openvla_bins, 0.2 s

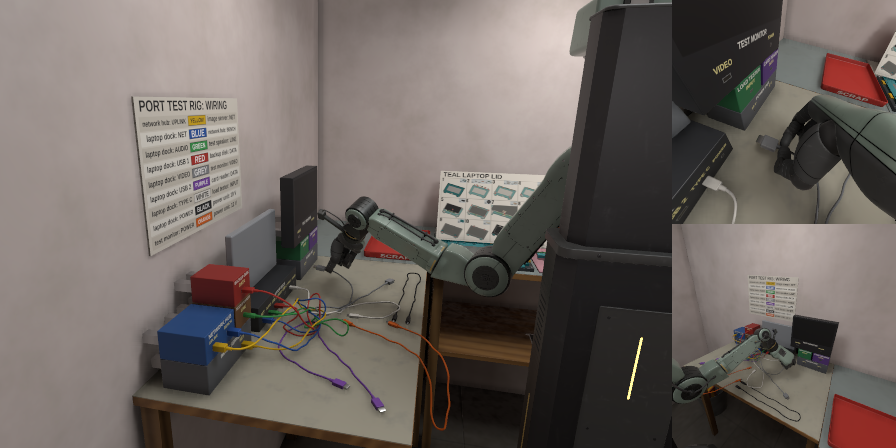R -21 142 1317, -43 87 25, 22 -16 96, 0, tips 22 46 129, 26 63 131, 8 54 76, -13 52 68. Base. Camera 545, 1 -96 -27

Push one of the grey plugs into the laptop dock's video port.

123 131 120 132 83 115 0 128 128 128 128 128 128 128 128 128 128 128 128 128 128 128
